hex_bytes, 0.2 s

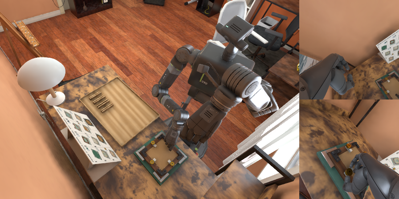R 233 1090 447, 0 100 0, -41 0 -91, 17, tips 17 24 106, 17 70 108, 6 43 73, -10 40 64, -21 39 57. L 177 524 258, 0 100 0, 75 0 66, 6, tips 17 -32 106, 18 -62 108, 6 -43 74, -10 -41 66, -22 -39 59. Base. Camera 1145, 7 81 59, 100 -8 0

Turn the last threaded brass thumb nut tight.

7FF8117FC8048002F6D118008008008008008008008008008007FF80D8008008008147FA800800800800F11800800800800800800800800800800800800800800800800800800
